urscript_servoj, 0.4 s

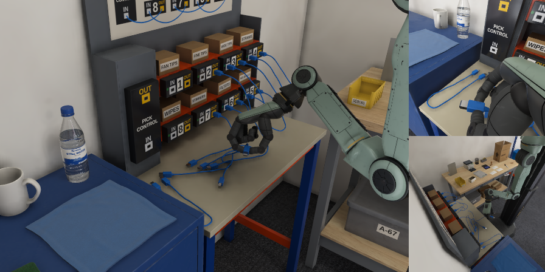R joints 15 -12 128 43 -96 -17, 406 96 147, -19 43 -88, 91 42 0, 2, tips 20 41 129, 25 69 131, 8 55 76, -14 52 67. Torso joints 735. Base. Camera -176 830 714, 63 -61 -48, -69 -72 2
servoj([0.2549, -0.2116, 2.2379, 0.7457, -1.6724, -0.2994])
rq_move(251)
set_thumb([0.020, 0.041, 0.129])
set_index([0.025, 0.069, 0.131])
set_middle([0.008, 0.055, 0.076])
set_ring([-0.014, 0.052, 0.067])
set_torso([0.735])
set_base([0.000, 0.000, 0.0000])

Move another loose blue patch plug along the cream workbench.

servoj([0.4250, -0.2094, 2.3487, 0.7662, -1.7762, -0.2354])
rq_move(255)
set_thumb([0.024, 0.061, 0.118])
set_index([0.028, 0.049, 0.119])
